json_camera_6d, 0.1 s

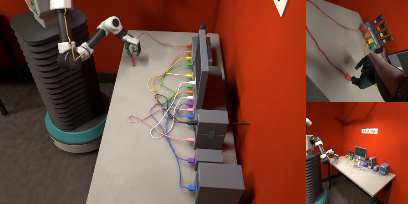R -112 -279 1659, 4 84 54, 98 -14 14, 14, tips 15 27 124, 15 68 126, 7 44 74, -10 41 66, -21 39 60. Base. Camera 1089, 0 -68 -73
{"arm": {"position": [-0.112, -0.279, 1.659], "rotation": [-0.195, -0.522, 0.830, 0.980, -0.140, 0.142], "gripper": 0.014, "thumb": [0.015, 0.027, 0.124], "index": [0.015, 0.068, 0.126], "middle": [0.007, 0.044, 0.074], "ring": [-0.010, 0.041, 0.066], "little": [-0.021, 0.039, 0.060]}, "base": [0.000, 0.000, 0.000]}

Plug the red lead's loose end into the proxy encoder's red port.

{"arm": {"position": [-0.113, -0.273, 1.666], "rotation": [-0.179, -0.524, 0.833, 0.983, -0.126, 0.131], "gripper": 0.015, "thumb": [0.016, 0.026, 0.125], "index": [0.015, 0.069, 0.126], "middle": [0.007, 0.044, 0.074], "ring": [-0.010, 0.041, 0.066], "little": [-0.021, 0.039, 0.060]}, "base": [0.000, 0.000, 0.000]}
